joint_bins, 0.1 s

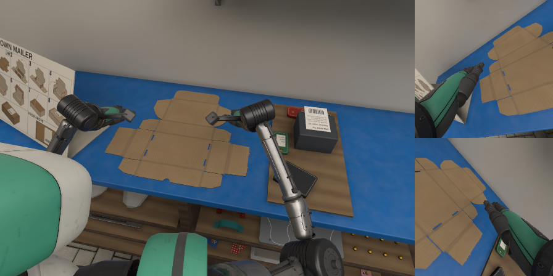R joints 36 52 -8 110 48 -87 18, 544 -339 900, -3 -2 -100, 100 4 -3, 29, tips 55 104 74, 26 143 97, 4 153 102, -17 145 98, -39 120 89. L joints 53 6 -37 110 9 -110 40, 529 22 926, 0 0 -100, -100 0 0, 28, tips 55 -104 74, 27 -141 100, 5 -153 102, -18 -145 97, -39 -120 89. Torso joints 191. Base. Camera 0 -242 1513, 67 0 -74, 0 -100 0

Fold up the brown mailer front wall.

126 123 131 127 125 126 127 77 128 128 128 128 128 128 128 128 128 128 128 128 128 128 128 128 128 128 128 128 128 128 75 128 128 128 128 128 128 128 128 128 128 128 128 128 128 128 128 128 128 128
